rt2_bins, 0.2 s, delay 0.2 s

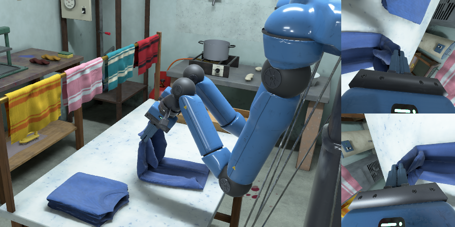R 505 -108 180, 54 3 -84, -84 -4 -54, 6. L 497 43 177, 54 2 -84, 84 4 54, 4. Base. Camera 84 1124 759, 27 -88 -39, -95 -31 5

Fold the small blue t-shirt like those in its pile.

0 135 124 128 128 128 128 235 135 124 128 128 128 128 252 121 132 128
